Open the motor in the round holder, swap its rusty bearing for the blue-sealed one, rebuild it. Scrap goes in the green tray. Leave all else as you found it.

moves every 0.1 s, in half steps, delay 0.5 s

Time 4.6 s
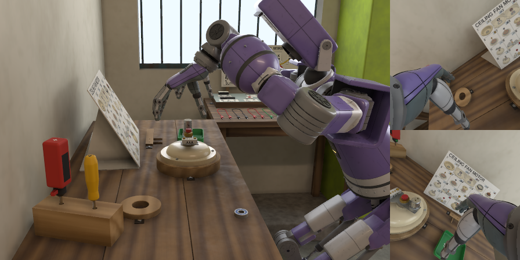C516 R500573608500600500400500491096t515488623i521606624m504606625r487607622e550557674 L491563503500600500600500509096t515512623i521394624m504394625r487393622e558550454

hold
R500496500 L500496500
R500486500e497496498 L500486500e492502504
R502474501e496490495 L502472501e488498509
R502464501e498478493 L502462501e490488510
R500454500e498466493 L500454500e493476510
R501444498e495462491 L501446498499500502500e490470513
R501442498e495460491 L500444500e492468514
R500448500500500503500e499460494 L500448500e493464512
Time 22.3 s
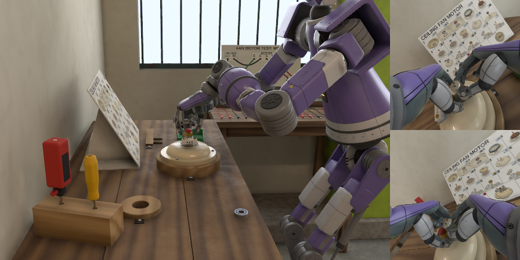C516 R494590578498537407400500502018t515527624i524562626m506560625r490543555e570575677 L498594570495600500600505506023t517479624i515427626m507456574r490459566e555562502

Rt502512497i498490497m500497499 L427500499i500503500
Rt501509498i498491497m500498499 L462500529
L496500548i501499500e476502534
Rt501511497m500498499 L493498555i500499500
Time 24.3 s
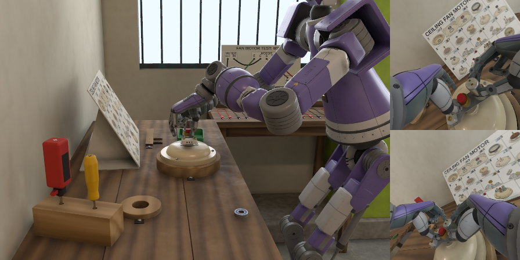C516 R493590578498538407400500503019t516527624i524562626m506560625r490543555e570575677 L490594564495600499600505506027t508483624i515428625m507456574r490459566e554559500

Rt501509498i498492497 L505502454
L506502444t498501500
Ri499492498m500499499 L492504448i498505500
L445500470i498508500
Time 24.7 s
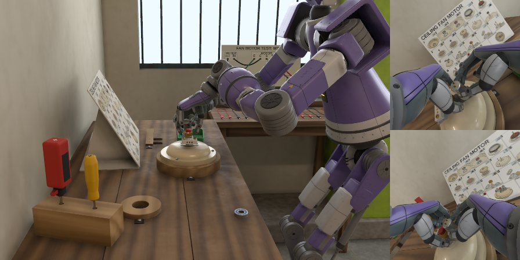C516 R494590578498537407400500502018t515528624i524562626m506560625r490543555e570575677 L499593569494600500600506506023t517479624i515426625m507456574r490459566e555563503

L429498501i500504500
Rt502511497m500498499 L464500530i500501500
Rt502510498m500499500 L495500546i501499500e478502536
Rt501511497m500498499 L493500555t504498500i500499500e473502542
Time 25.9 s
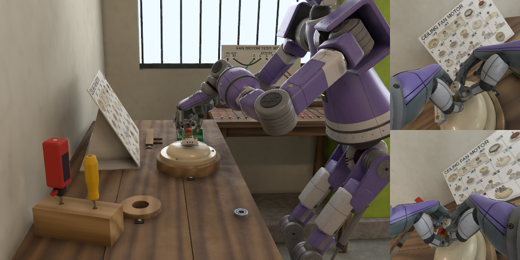C516 R494590578498537407400500502017t515528624i524561626m506560625r490543555e570575677 L499593569494600500600506506022t517478624i515426626m507456574r490459566e554562502

Rt501511497i498491497m500498499 L429500501
Rt501510498m500499500 L462500529i500501500
Rt501511497i498491497m500498499 L496498548i500499500
Rt501512497i499490497 L494500554t504498500
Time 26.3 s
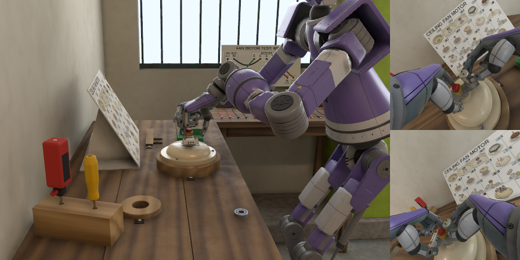C516 R494590578498538407400500502018t516528624i524561626m506560625r490543555e570575677 L499593560495600500600505506024t515479624i515425626m507456574r490459566e559560495

Rt502513497m500497499 L509500547t508496500i500499500
L555500530t509491500
Rt502511497i498491497m500498499 L571500499e521512479
Rt501509498i498491497 L534500468t500499500e521496463
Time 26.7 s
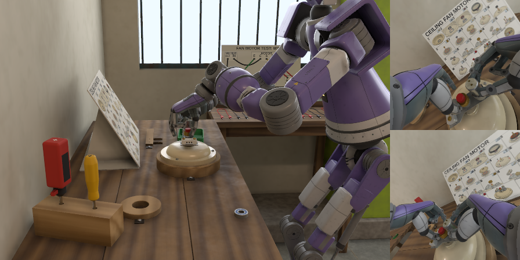C516 R493590578498538407400500503018t515528624i524562626m506560625r490543555e570575677 L490594564495600499600505506027t508483624i515428625m507456574r490459566e554559500

Rt501510497 L504500452
Rt501509498m500498500 L507502445
Rt501508498m500499500 L492502451t499501500i499506499
Rt501509498 L445502470i499508499
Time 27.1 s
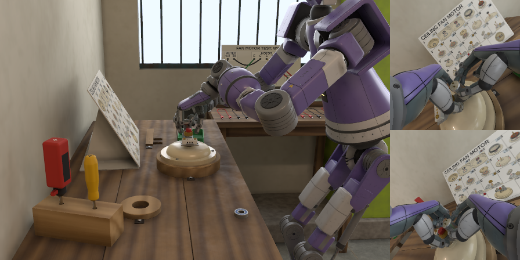C516 R494590578498537407400500502017t516528624i524562626m506560625r490543555e570575677 L499593569494600500600506506023t517479624i515426625m507456574r490459566e554562502

Rt502511497m500498499 L429500501i500504500
Rt502512497i498490497m500497499 L464500530i500500501
Rt502513497 L495498546
L493498555i500499500e474502540
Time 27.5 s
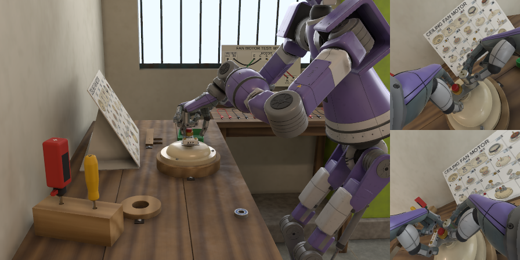C516 R493590578498538407400500502018t515528624i524561626m506560625r490543555e570575677 L499594560495600499600505506024t516479624i515424625m507456574r490459566e559560495

Ri498489496 L509500547t508495501
L555500530t509490500
Rt501510497i498490496m500498499 L575500510t504494500
Rt501509498i499491498 L549498502t500499500
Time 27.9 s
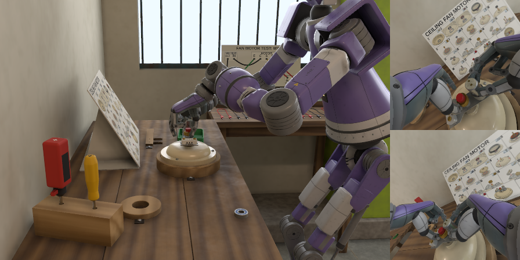C516 R493590578498538407400500503017t516528624i524562626m506560625r490543555e570575677 L490594564495600499600505506027t508483624i515427626m507456574r490459566e554560500

Rt501511497i499491497 L514500501
Rt502513496 Lt498502500i501504500
Rt502514496i498491497 Lt499501500i501505500
hold
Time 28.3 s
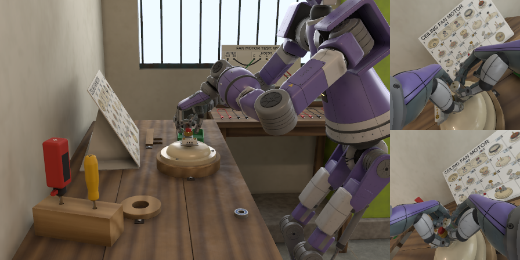C516 R494590578498537407400500502017t515528624i524561625m506560625r490543555e570575677 L499593570495600499600506507023t517478624i515424626m507456574r490459566e554562503

Rm500498500 Li502506499
L500502497i502507499
L492502481
L488502460
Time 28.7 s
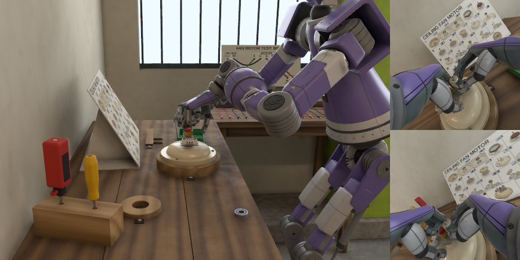C516 R494590578498538407400500502017t515528624i524561626m506559625r490543555e570575677 L500593570494600499600506507025t515479625i514424626m507456574r490459566e555562503

Rt502511498m500499500 L499502449
Rt501508498i499492497 L505502441i499501500e525484451
Rm500499499 L469504451
Rt501509498 L429500481i499509499
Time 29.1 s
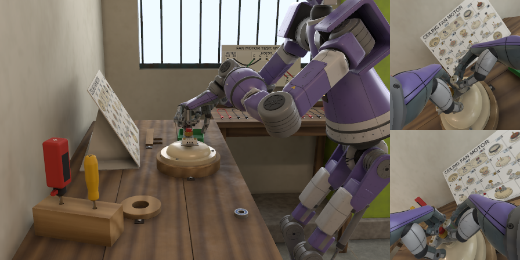C516 R494590578498537407400500502017t515528624i524561626m506560625r490543555e570575677 L500593569495600499600505507023t515480625i516428625m507456574r490459566e555562502

Rt502510498i498491497m500498499 L442498516i499501500
Rt502512497 L485500542i499497500
Rt502510497 L498500552
Rt502512497 L492500549t508498500
